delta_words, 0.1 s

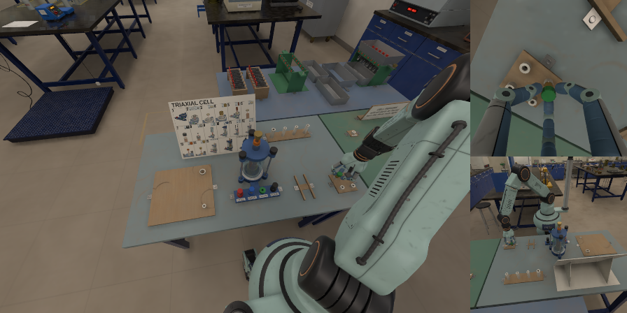R 507 670 363, 0 100 0, -33 0 94, 25, tips 0 -20 146, 18 10 146, -18 10 146. Base. Camera 718, 0 82 57, 100 0 0

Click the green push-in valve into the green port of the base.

R close 8t500504500i496498500m504498500
